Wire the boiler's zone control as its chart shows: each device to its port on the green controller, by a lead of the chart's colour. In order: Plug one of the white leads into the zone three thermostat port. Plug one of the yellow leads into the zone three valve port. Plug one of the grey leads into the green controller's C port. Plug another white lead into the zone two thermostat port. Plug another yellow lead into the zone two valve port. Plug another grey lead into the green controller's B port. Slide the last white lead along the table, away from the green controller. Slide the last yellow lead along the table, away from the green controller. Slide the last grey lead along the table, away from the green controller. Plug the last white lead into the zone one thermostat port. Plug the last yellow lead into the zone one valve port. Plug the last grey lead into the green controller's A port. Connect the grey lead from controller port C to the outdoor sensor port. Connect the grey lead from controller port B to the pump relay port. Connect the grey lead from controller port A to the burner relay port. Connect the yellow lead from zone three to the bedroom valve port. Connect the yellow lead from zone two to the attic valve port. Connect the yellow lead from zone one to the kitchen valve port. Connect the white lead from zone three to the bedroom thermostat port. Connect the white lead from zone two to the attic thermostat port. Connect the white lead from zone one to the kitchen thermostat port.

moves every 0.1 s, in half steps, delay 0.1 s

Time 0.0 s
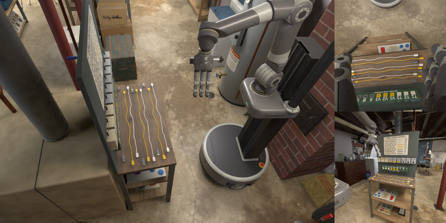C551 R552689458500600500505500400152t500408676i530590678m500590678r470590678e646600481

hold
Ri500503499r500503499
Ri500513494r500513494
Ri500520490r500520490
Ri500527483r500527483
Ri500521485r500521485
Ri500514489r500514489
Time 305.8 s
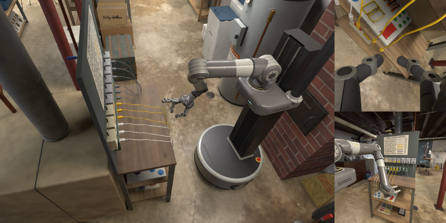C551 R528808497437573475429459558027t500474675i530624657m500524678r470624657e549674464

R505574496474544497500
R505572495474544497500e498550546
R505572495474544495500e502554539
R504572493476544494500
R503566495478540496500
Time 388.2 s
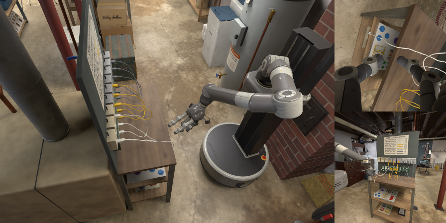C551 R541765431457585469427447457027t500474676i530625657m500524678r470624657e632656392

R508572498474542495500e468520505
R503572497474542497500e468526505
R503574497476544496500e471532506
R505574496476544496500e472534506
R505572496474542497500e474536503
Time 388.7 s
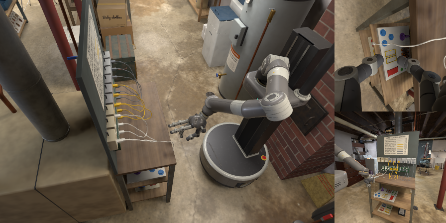C551 R542785430447579469416446505027t500474676i530625657m500524678r470624657e624663393

R505572496474542497500e472538506
R503572497474542497500e474538505
R503572497476544496500e481544505
R505572495476544496500e479542508
R505572495474542497500e479546508
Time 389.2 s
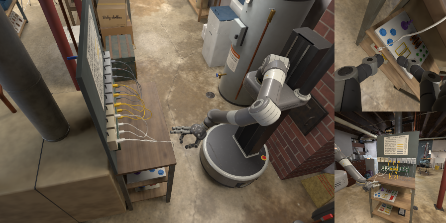C551 R543805429438574475427456552027t500474676i530625657m500524678r470624657e616674395

R503572495474542497500
R505572495476542496500e482548511
R505572495476544494500e486544510
R504570493476542494500
R503568495476542496500
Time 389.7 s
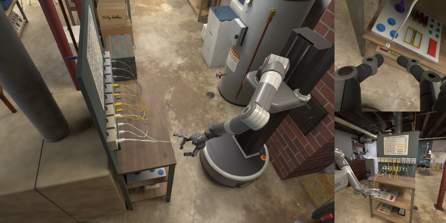C551 R544826428432571484455476586027t500474676i530625657m500524678r470624657e611687398

R503564495479538498500
R503552495481532497500e491540513
R503536497487522497500
R502522499493512498500
R500510500498506499500
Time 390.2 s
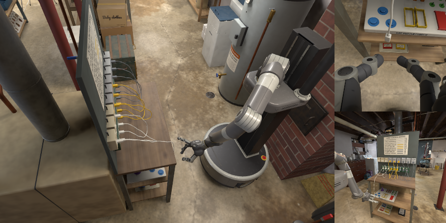C551 R545840427430571493483493598027t500474676i530625657m500524678r470624657e607698402

hold
hold
hold
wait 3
R498498499
hold
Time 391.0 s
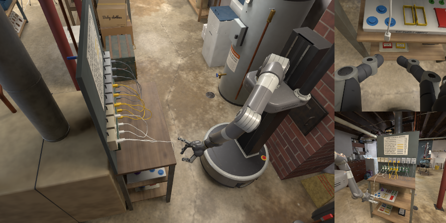C551 R544841427430571494484493599027t500474676i530625657m500524678r470624657e607698402

hold
hold
R488504495499508502500
R473510491499520502500
R458514485500530500500
R450516483500534500500
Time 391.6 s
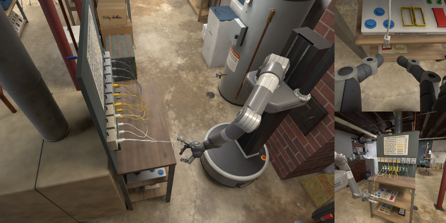C551 R541842426429570498491494599027t500474676i530625657m500524678r470624657e607699402

R452514482500528500500
R458510485500518500500
R466506491
R478504496500502500500
R489500497
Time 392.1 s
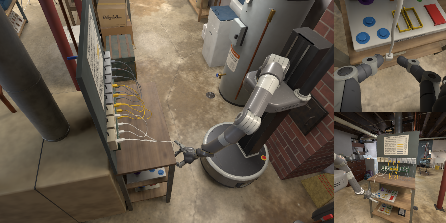C551 R529845422430570513513494599027t500474676i530625657m500524678r470624657e609704403

hold
hold
R496500501502500499500
R496498499t500505500m500496500
R498498499502500501500m500495500
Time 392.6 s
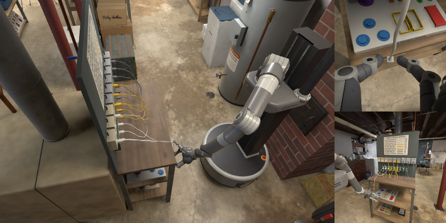C551 R527846422430570514513494599027t500474676i530625657m500524678r470624657e608704403

Rt500505500
Rt500505500m500495500
Rt500505500m500495500
Rt500505500m500495500
Rt500501500m500499500
